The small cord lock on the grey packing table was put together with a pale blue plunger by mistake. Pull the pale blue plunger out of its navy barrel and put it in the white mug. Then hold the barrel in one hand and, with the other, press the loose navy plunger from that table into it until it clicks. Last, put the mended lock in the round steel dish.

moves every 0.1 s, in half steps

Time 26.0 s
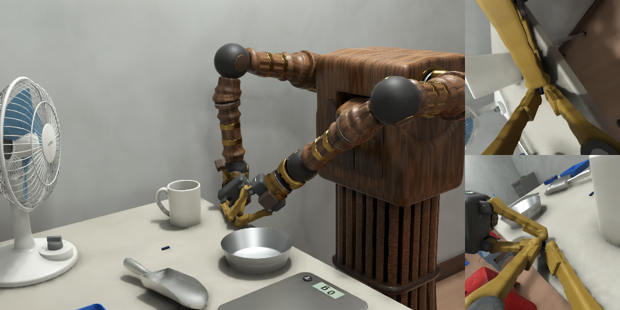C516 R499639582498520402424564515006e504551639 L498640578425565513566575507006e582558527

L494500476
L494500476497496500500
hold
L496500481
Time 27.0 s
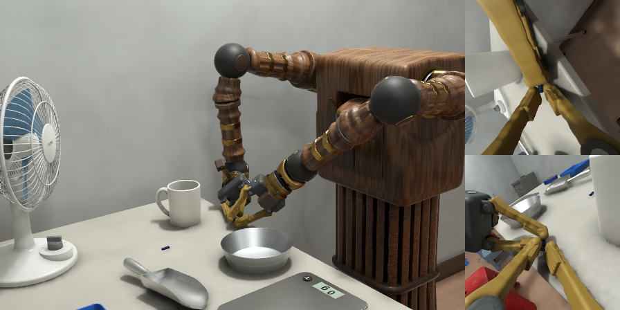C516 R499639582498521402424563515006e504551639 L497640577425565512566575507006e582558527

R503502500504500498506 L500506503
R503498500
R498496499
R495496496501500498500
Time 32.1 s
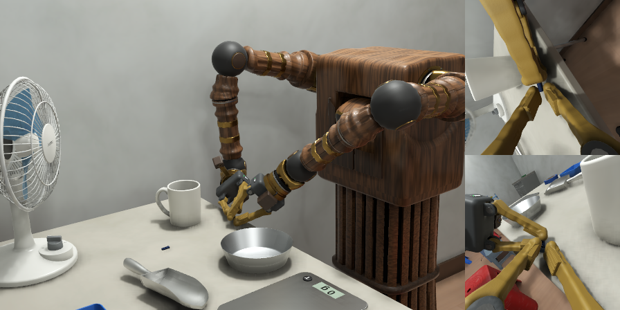C516 R498638586499521402425564514006e503550642 L497640580425564517566574511006e582560526

R502498510 L502502494
R502496507e501508496 L501500496
R502496504e502506494 L501496498
R502494501e502506494 L500494500
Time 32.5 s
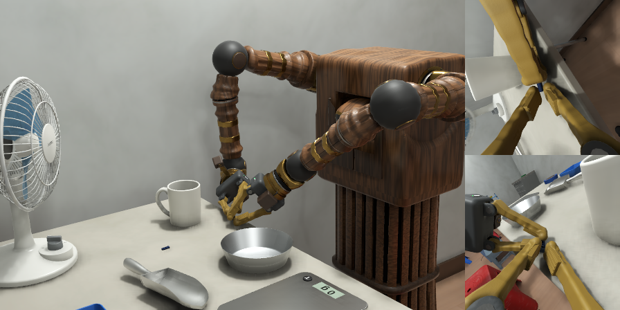C516 R498638586499521402425564514006e503550641 L497640580425564516566574512006e582560527

Re501510493
L502496501499500502510
L502498501499500502507
hold
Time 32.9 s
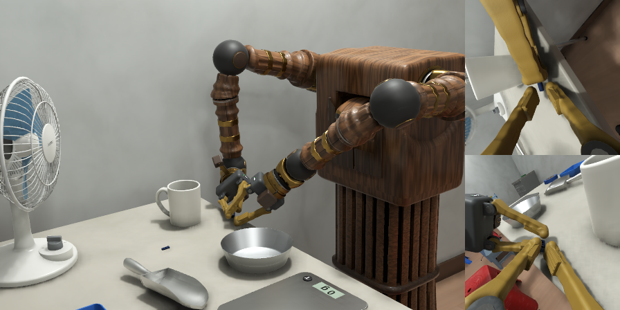C516 R498637586499521402425564514006e504549641 L497639580425564515566575511013e582559527

L503500503
L503500503501498498500
L505500507504496498500
L504498511507494498500
L504498511507494498500
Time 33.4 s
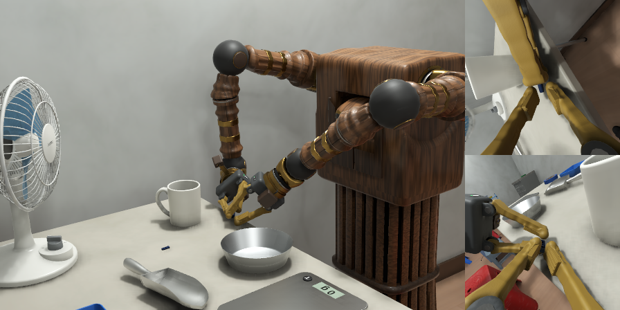C516 R498637586499521402425564514006e504549641 L497639580425564515566574515013e581559527

hold
hold
hold
L503500503500500500487
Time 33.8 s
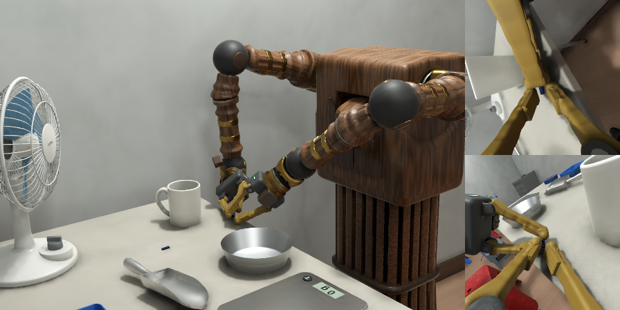C516 R498637586499521402425564514006e504549641 L497639581425564515566573517013e581560527

hold
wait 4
R503498503500500500510
R503498503500500500506
hold
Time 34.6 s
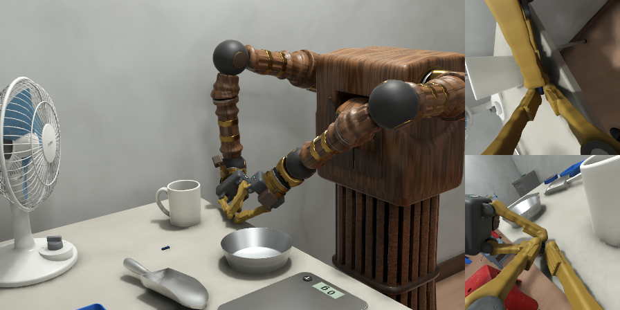C516 R498637586499521402425564514006e504549641 L497639581425564515566573516006e581560527

hold
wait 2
R502500501
R502502501502502501500 L503504500
R502504501 L503508500
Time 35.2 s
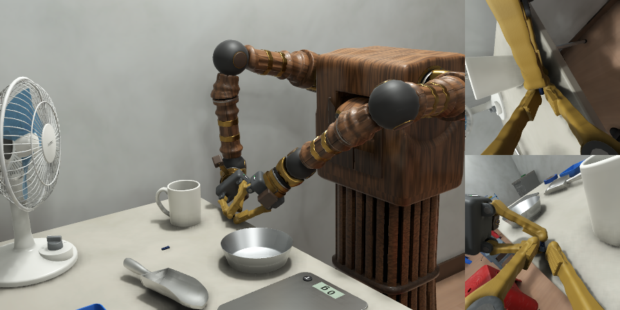C516 R498637586499521402425564515013e504549641 L497639581425564515566573517006e581560527

L503514500
L503514503
L503518503
L503520503
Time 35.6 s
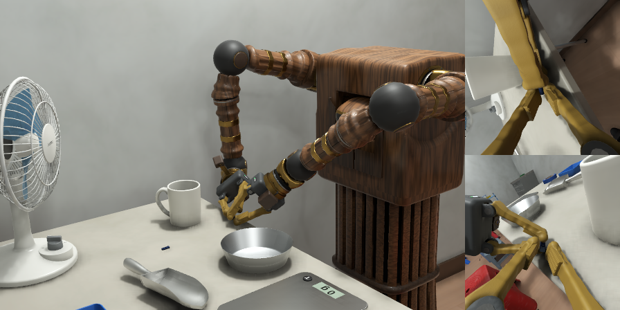C516 R498638586498522402425564516013e504549640 L497640581425564515566574516006e581561527

hold
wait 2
R504500498503502500500
R507500495
hold
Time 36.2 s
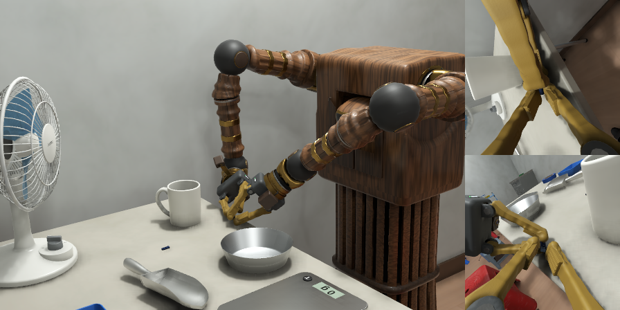C516 R498638585498523403425564517013e504549640 L497640581424564515565574516006e581561527

R504500498
R503504500
R503512500
R503516500
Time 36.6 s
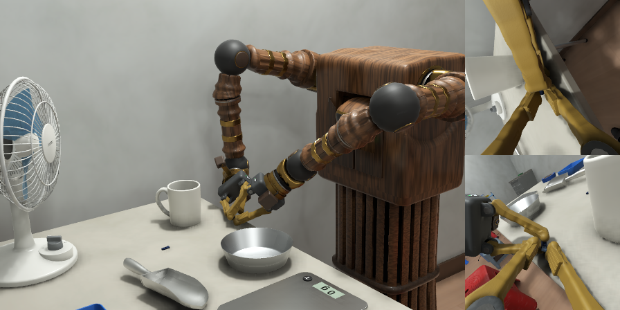C516 R499638585497523403425564517012e504549640 L497640581424564515565574516006e581561527

R500518500500500500488
R500520500
R500520500
hold
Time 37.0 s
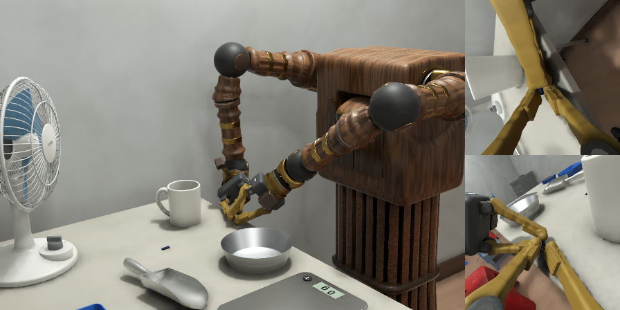C516 R498639585497521402424563516006e504551640 L497640581424564515565574516006e581561527

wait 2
R502520507
R502520513
R502520520
R502520525
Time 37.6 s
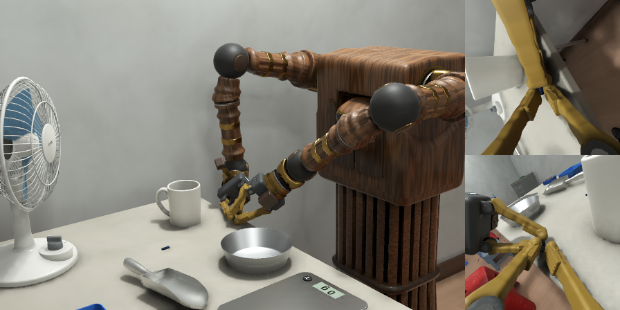C516 R498639585497520402424563515006e503551640 L497640581424563515565574516006e581561527

R501520533
R503520537
R502520538508500496500
hold
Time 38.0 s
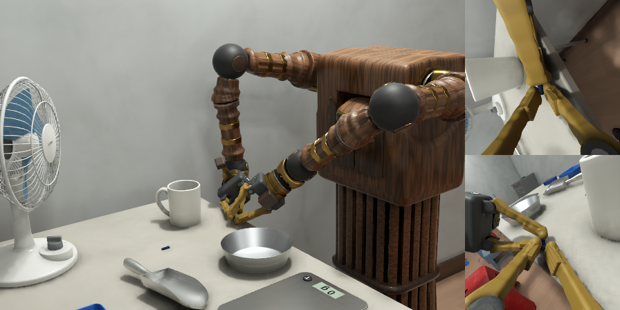C516 R499639588498520402424563515006e502552641 L497640581424564515565574515006e581561527

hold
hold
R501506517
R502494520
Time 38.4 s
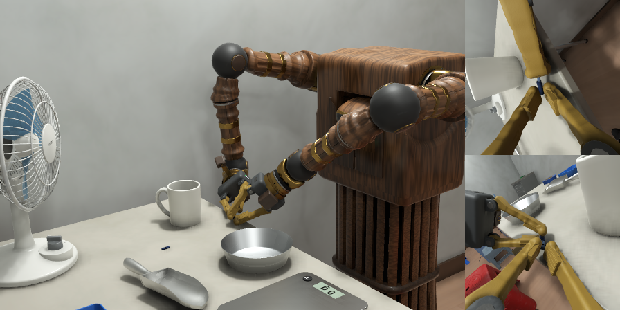C516 R499639590498521402424564516006e502551642 L497640581424563516565574516006e581561527

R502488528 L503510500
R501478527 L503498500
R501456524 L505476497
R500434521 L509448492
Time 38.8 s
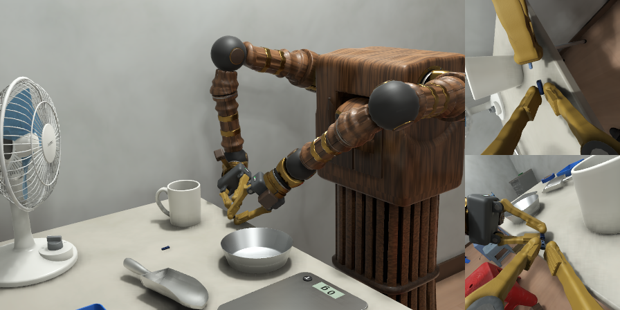C516 R498634594498524403425564517008e502547644 L497638581425564515566573517006e581560527

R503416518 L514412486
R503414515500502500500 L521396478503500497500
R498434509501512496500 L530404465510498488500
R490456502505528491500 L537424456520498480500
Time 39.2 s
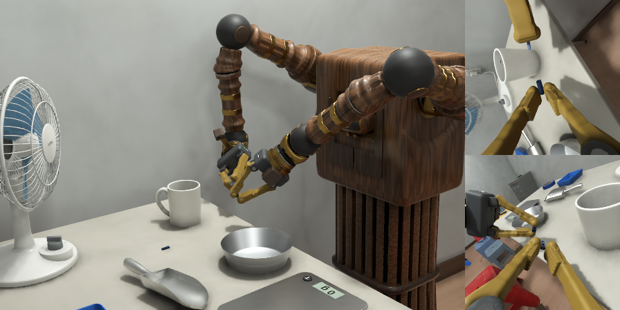C516 R498622596495524403426565520008e506533648 L501623576427566517568570519007e587545526

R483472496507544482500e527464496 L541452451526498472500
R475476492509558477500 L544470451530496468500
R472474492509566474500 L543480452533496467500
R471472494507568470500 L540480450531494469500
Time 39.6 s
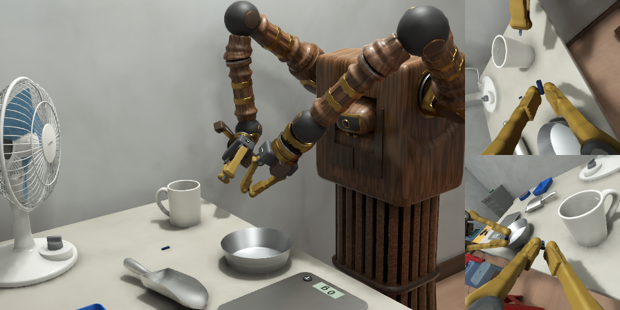C516 R493617594468531411446571545007e512525648 L508618568439574528579553531007e595527532

R470472495504568467500 L540480447531494469500
R470474495501566464500 L541480445530494468500
R471476494497566463500 L544480448531496466500
R471478494495566462500e542470491 L545482449531496466500e452506551
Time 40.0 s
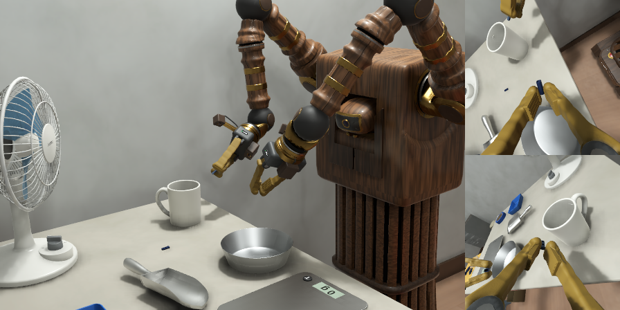C516 R488613593444541428481579559006e520517648 L514614559452578540585532541006e592514548

R474480494491564461500e539476488 L547484451531498466500e455522522
R475482495488564461500 L546484452531498466500e459536499
R477484496484564460500 L546484452531498466500
R478486495483564462500 L544484451533496465500
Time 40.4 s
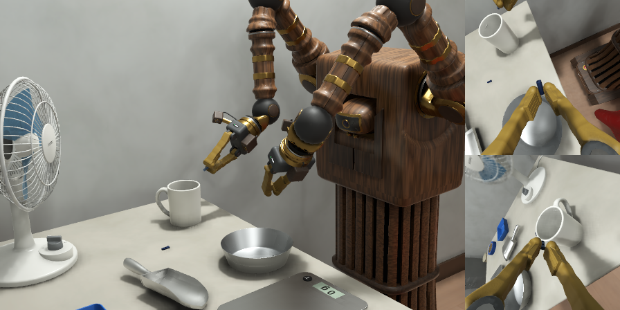C516 R483611592432551448521582553006e528511648 L520612550466577554589507546006e589514551

R480488496480562462500 L544482451531496466500
R483490496480562462500 L543482452531496466500
R483494496477562462500 L536484460526498472500
R483494496477562462500 L529488469521498478500
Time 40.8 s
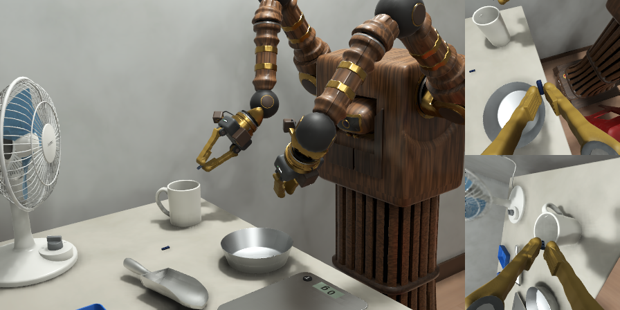C516 R480609591428561466553579530006e534508647 L527609542478572566587483547006e588519546

R484496497477562462500 L520492483513498488500
R487496497477562462500
R487498497478562463500
R488500498478562463500
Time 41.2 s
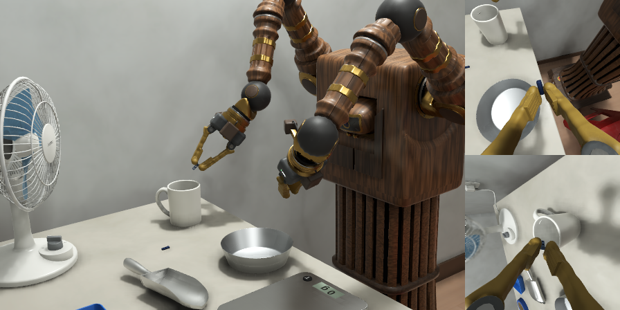C516 R477609590433573482574567497006e536508645 L528608541481570568586478547006e588521544

R488502498478562463500
R490504499477562462500
R490504499477562462500
R490504499478562463500
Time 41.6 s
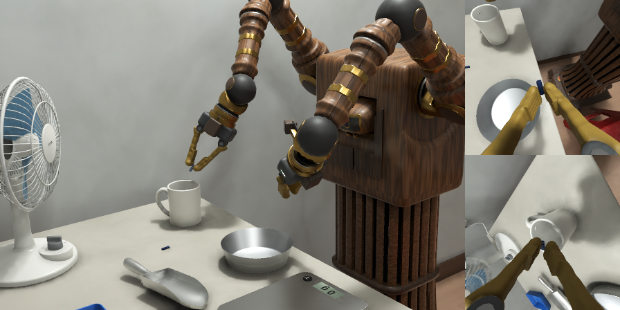C516 R474609589446584494579548462006e528511647 L528608541480570568586478547006e588521543

R491504498480562462500
R493504496480562462500
R491504495481562460500
R491504495481562460500
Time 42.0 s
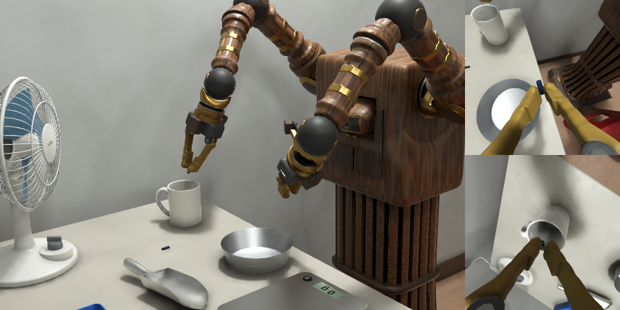C516 R473610588462593500570528434006e518517651 L528608541480570568586478547006e588521543

R491504495481560460500
R492504494480558462500
R493502496483550467500
R495502496486540473500
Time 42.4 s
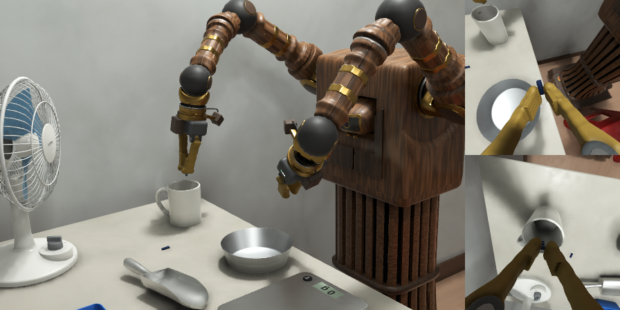C516 R471611587485599498545505411006e510524653 L528608541480570568586478547006e588521544

R498500499491524482500
R502500501496512492500
R503498503498504499500
hold
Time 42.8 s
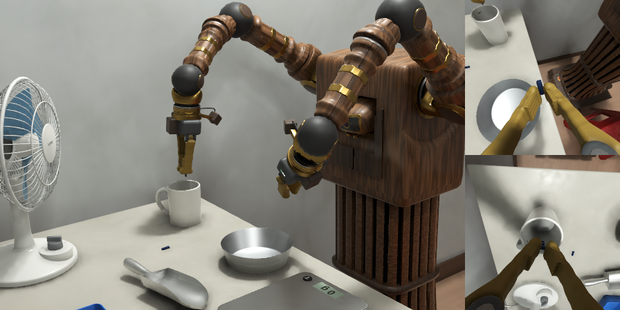C516 R470611587491600497538500407006e508526654 L528608541481570568586478547006e588521543

hold
hold
R500512503
R499526502
R496546502
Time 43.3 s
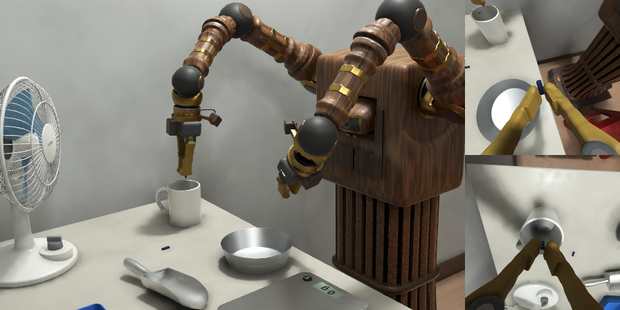C516 R470613587491599497538500407006e507527654 L528608541480570568586478547006e588521543

R494558500499500502500
R494566500
R496568502
R496558502
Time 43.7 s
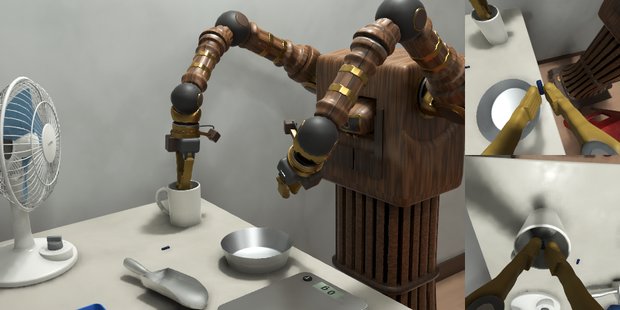C516 R469623586490599496538500407006e505532652 L528608541480570568586478547006e588521544

R499544502
R500526503
R502512501500500500510
R503502503500500500506
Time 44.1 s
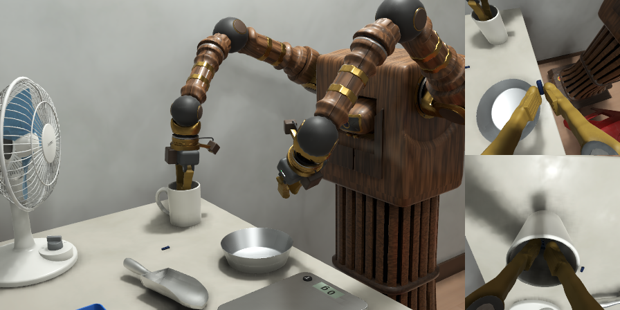C516 R468629586490599496538500407012e504536650 L528608541480570568586478547006e588521544

hold
hold
hold
hold
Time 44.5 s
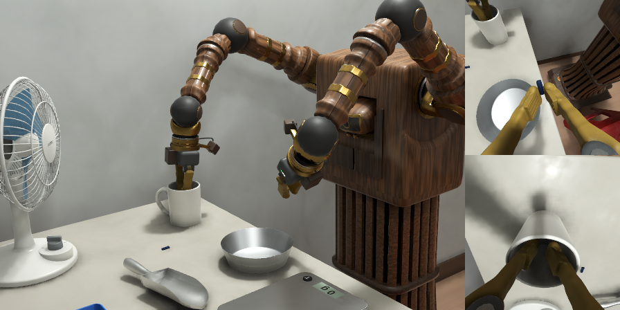C516 R468629586490599496538500407013e504536650 L528608541481570568586478547006e588521543

hold
hold
hold
R505472504
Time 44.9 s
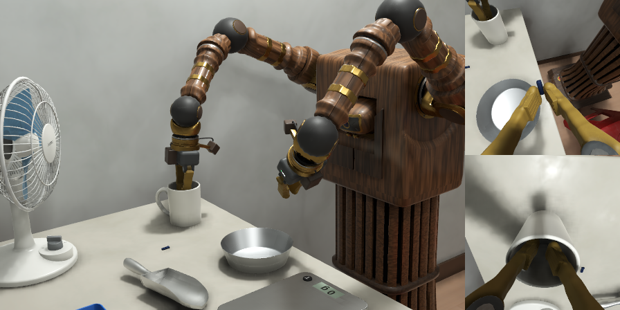C516 R468629586490599496538500407013e504536650 L528608541481570568586478547006e588521543

R507444504
R508410496499500504500e512482495
R506398481496498507500e520480486 L504498501
R494418445492496519500
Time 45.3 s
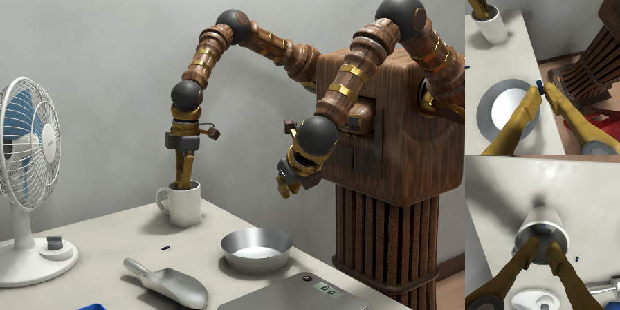C516 R469618585489599495538500407013e507529652 L528608541481570568586478547006e588521543

R480450409487496528488
R470480383485494537500
R465492374482494540500
R465500374481492544500
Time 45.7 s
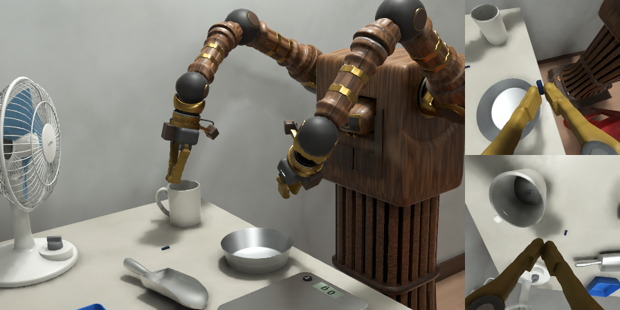C516 R465612571475596489540500408000e512531642 L528608541480570568586478547006e588521543

R464510378479494543500
R465538392479494543500
R467568415479496543500
R471596444481496539500
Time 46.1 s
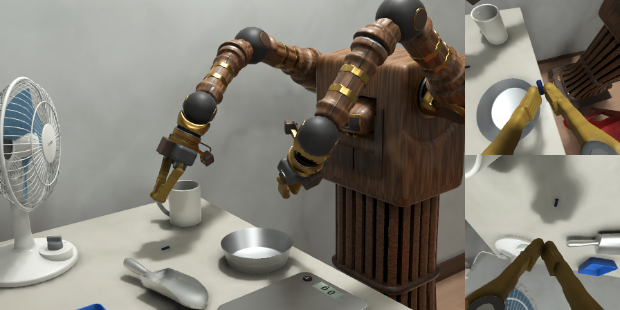C516 R457617550451584477543501410000e518542628 L528608541480570568586478547006e588521543

R477610468483496535500
R485602487485498527500
R493584496490498521500e498606475
R500552500492498512500
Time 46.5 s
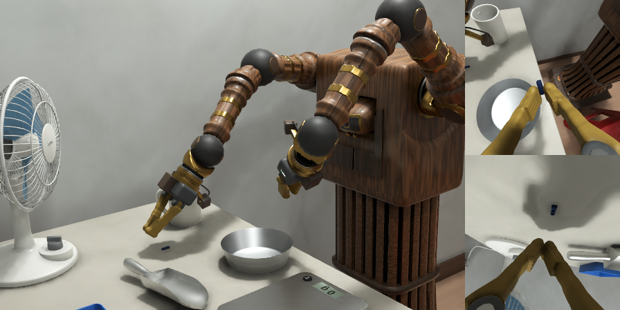C516 R453632545440574471544500410000e522554621 L528608541480570568586478547006e588521543

hold
hold
hold
hold
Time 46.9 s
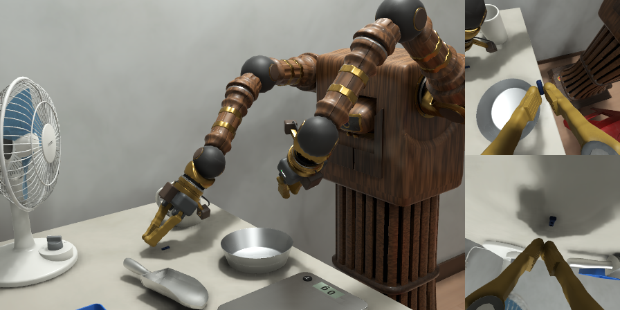C516 R452637544437571469544500410000e521557620 L528608541481570568586478547006e588521543

R513498519499500502500
R517500530e484510510
R519502540e479502516
R519508540499498502500e472508518
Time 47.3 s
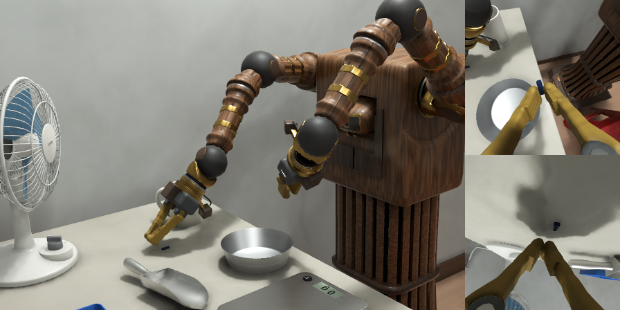C516 R453637548437571469544500410000e521554621 L528608541481570569586478547006e588521543

R515516531e469526515
R513524519e467546514
R513522506500496500500e470554511
R515512497500492500500
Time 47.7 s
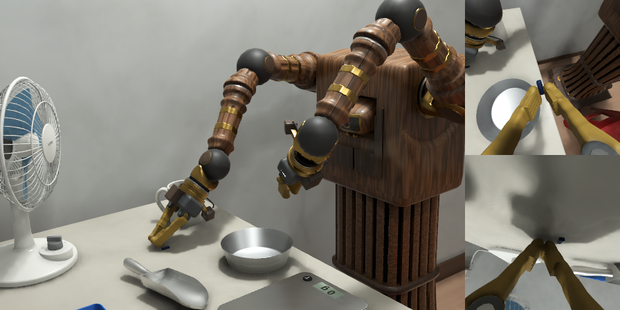C516 R454641551437571468545500411000e519554623 L528609541480570568586478547006e588521543

R516502490500486500500
R521500484500482500500
R524502478500478500500
R527502478500476500500
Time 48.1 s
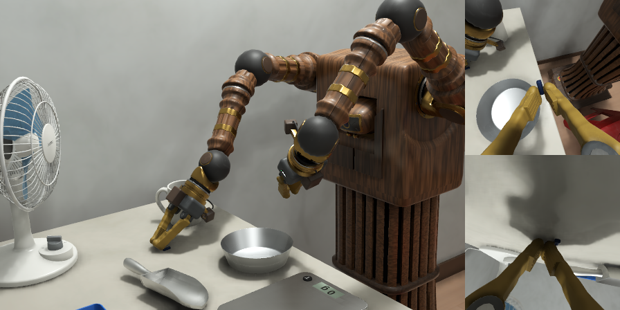C516 R455641548439571464551501414000e518554624 L528608541480570568586478547006e588521543

R529502478500474500500
R534502479500474500500
R537502481
R540502484497490500500e490536499
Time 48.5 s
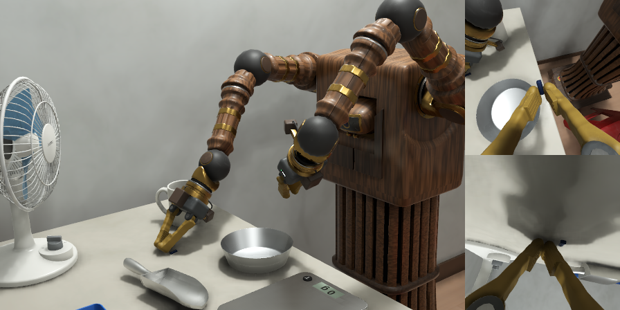C516 R459641544445571456563501423000e517554624 L528608541480570568586478547006e588521543

R540502490e493534496
R538502495e489534501
R530502502e490532499
R519500503e489536501
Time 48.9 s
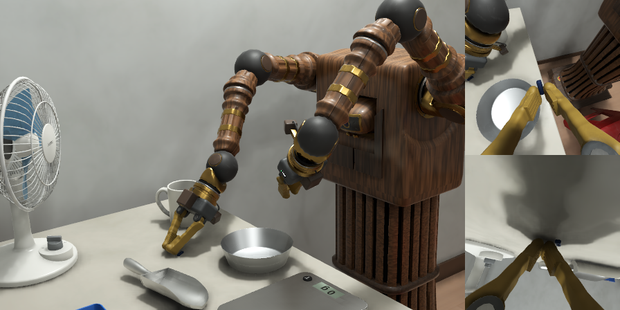C516 R463641541445570455564501423000e517554624 L528608541481570568586478547006e588521543

R505494497e491540498
R495488490500498500534
R491488489500498500500
hold
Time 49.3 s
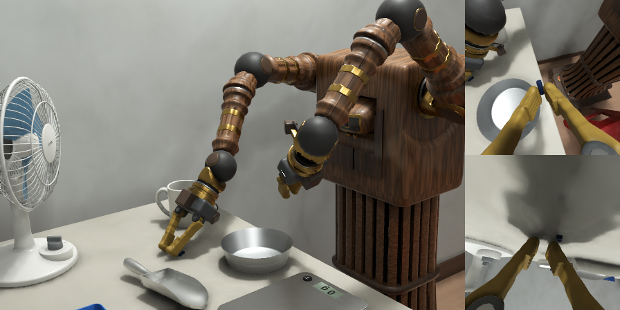C516 R462640539446570454565501424022e517556624 L528608541480570568586478547006e588521543

hold
hold
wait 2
R509496508
R509496508500500500466
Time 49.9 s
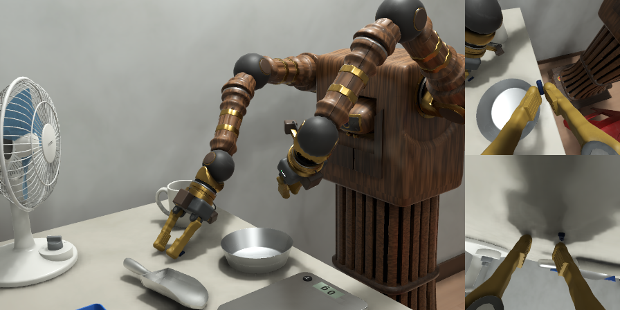C516 R462640539446571454565500424034e517556624 L528608541481570568586478547006e588521543

hold
hold
hold
hold
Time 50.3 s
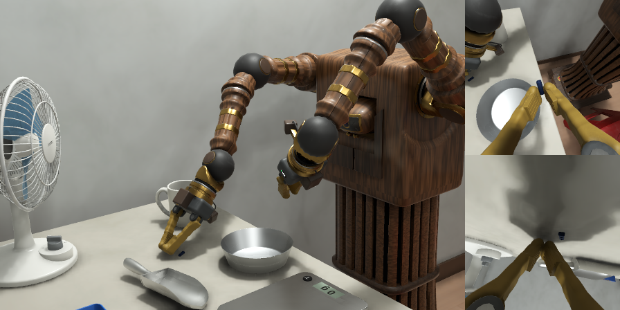C516 R462640539446571455565501424000e517556624 L528608541481570568586478547006e588521543

hold
R509494508499504502500
R509486511499508502500
R512484513499516502500
R514488517497524500500
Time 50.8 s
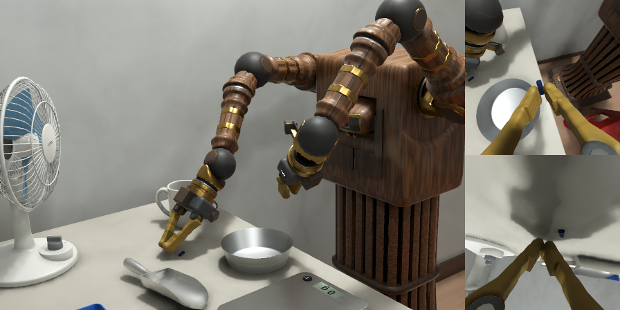C516 R462638539444570457562500421000e518555623 L528608541481570568586478547006e588521543

R517502517498526499500e502542488
R515514513500520500500e496556492
R514520509500508500500e490558497
R515516504500494500500
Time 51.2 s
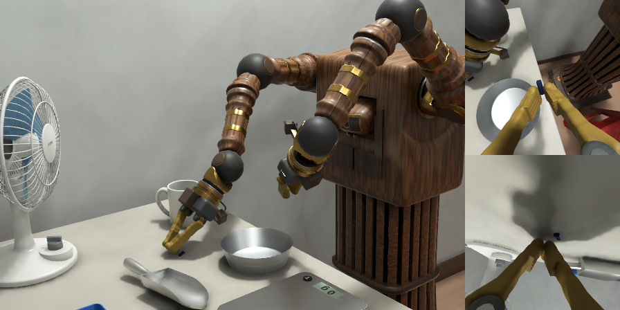C516 R463640541440571463552500415000e519557622 L528608541480570568586478547006e588521543

R517504499499482502500
R524498494499472502500
R526498491500466500500
R528500492500462500500
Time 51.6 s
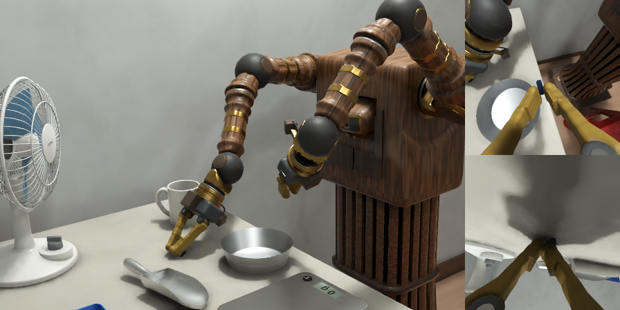C516 R466641539445570456562500422000e517556624 L528608541480570568586478547006e588521543

R529500493500464500500
R534500497500470500500
R534500500500478500500
R533500504
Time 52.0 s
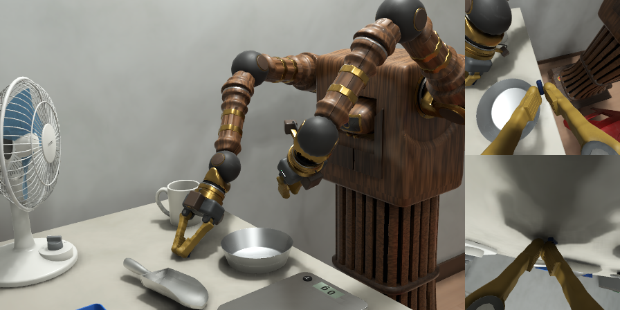C516 R470641537454571447576500435000e515554626 L528608541480570568586478547006e588521543

R526500506
hold
R510496503
R500490494
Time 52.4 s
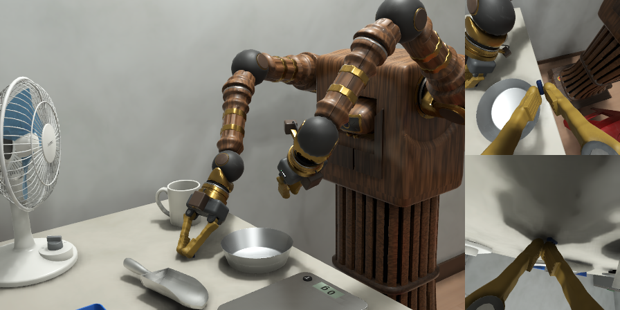C516 R472641536455571445577500436000e516554626 L528608541480570568586478547006e588521543

R495486490500500500534
R495488496
hold
hold
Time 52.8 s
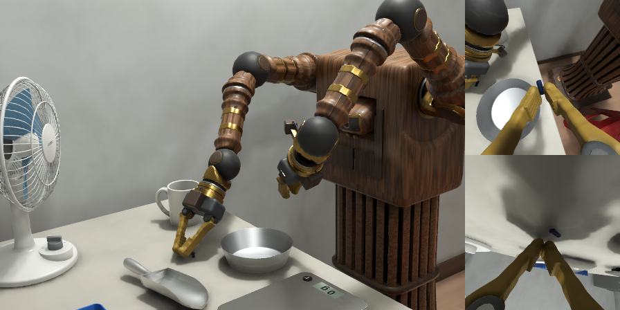C516 R470639534455571446577500436000e516555625 L528608541480570568586478547006e588521543

hold
hold
hold
hold
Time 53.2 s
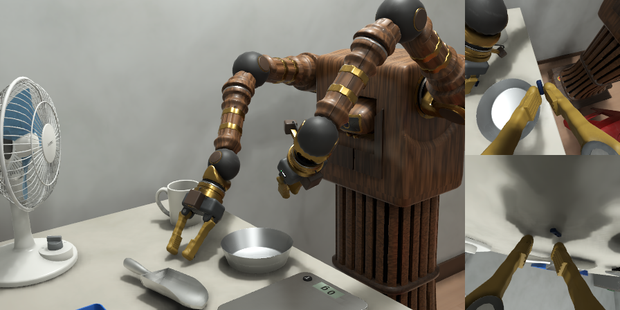C516 R470639534455571446577500436034e516555625 L528608541481570568586478547006e588521543

hold
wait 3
R509498508500500500466
hold
hold
